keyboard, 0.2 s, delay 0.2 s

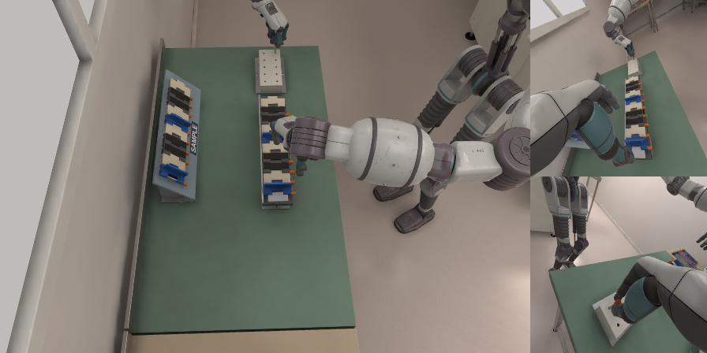R 51 1182 1317, 1 100 0, 60 -1 -80, 0, tips 21 43 153, 25 70 155, 9 54 89. L 80 1013 700, 0 100 0, 39 0 -92, 94, tips 21 0 153, 30 -115 155, 6 -115 155. Base. Camera 1282, 1 85 53, 100 -1 0

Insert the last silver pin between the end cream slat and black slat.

R> r13 middle 0 0 -1
